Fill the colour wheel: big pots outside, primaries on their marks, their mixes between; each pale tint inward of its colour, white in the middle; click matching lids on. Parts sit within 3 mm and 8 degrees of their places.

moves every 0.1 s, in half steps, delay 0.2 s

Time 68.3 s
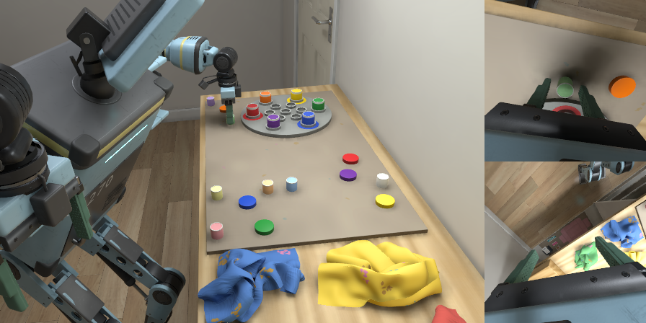C532 R437594339500600501531499595110e365562327 L479665583500600500498500600055e403599595

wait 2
L500500500500500500460
L500500500500500500460
L500500500500500500460
L500500500500500500463
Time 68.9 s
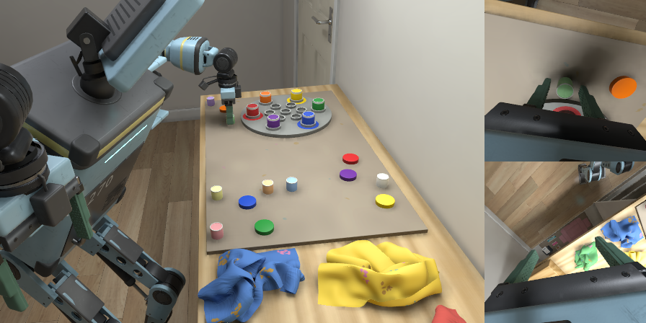C532 R437594339500600501531499595110e365562327 L479665583500600500498500600051e403599595

hold
hold
L500496500
L500480500e498504499
L502460501e498504499
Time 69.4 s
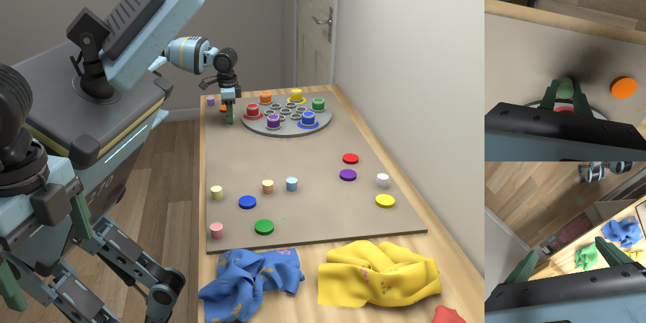C532 R437594339500600501531499595110e365562327 L479665583500600500498500600029e403599595

L513432501e510496502
L528414505e528490507
L559426508e563496514
L587454513
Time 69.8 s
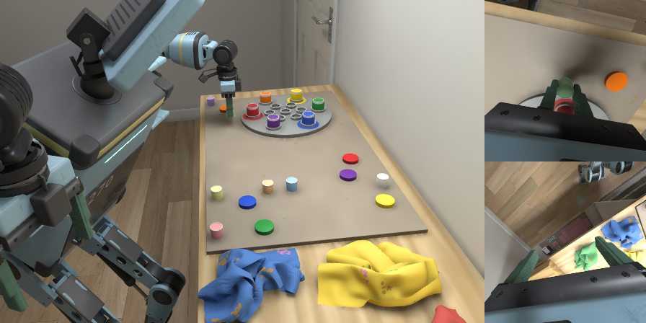C532 R437594339500600501531499595110e365562327 L480654583500600500498500600029e405599595

L604486515
L608508515500500500500
L608516515
L609518517
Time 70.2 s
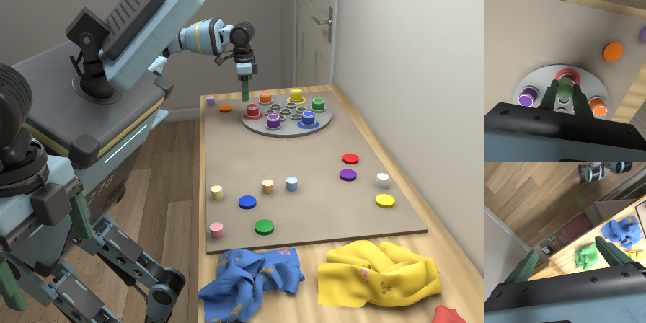C532 R437594339500600501531499595110e365562327 L496645586500600500498500600029e421599598

L609518517
L609518517
L606522516
L597524515
